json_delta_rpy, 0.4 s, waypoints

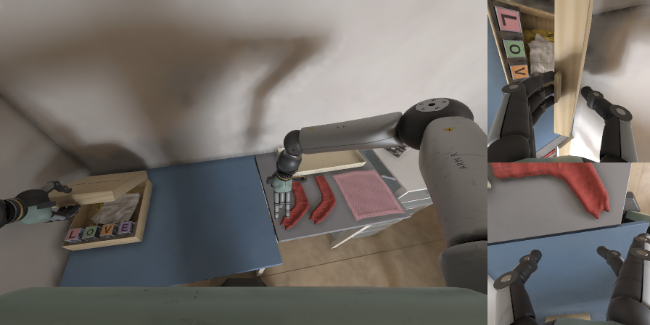R 499 -136 949, -3 6 -100, -99 -11 3, 90, tips 0 -54 145, 23 99 132, 0 53 146, -23 103 129. L 402 585 1100, 59 8 -80, 80 12 59, 40, tips 0 29 145, 23 -28 146, 0 -28 147, -23 -28 146. Base. Head 0 52. Camera 129 2 1653, 61 0 -79, 0 -100 0

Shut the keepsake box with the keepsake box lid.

{"right": {"position": {"x": -0.1, "y": 0.1, "z": 0.0}, "thumb": {"thumb_x": 0.0, "thumb_y": 0.3, "thumb_z": -0.1}, "index": {"index_x": 0.0, "index_y": 3.9, "index_z": -3.9}, "middle": {"middle_x": 0.0, "middle_y": 0.1, "middle_z": 0.0}, "ring": {"ring_x": 0.0, "ring_y": 0.1, "ring_z": -0.1}}, "left": {"position": {"x": -7.0, "y": -1.0, "z": -8.3}, "rotation": {"roll": 0.1, "pitch": -0.8, "yaw": 0.0}, "thumb": {"thumb_x": 0.0, "thumb_y": 0.3, "thumb_z": 0.0}, "middle": {"middle_x": 0.0, "middle_y": 0.0, "middle_z": -0.9}, "ring": {"ring_x": 0.0, "ring_y": -0.4, "ring_z": 0.0}}, "base": {"forward": 0.0, "left": 0.1, "turn_left": 0.0}, "head": {"pan": 0.0, "tilt": 0.1}}
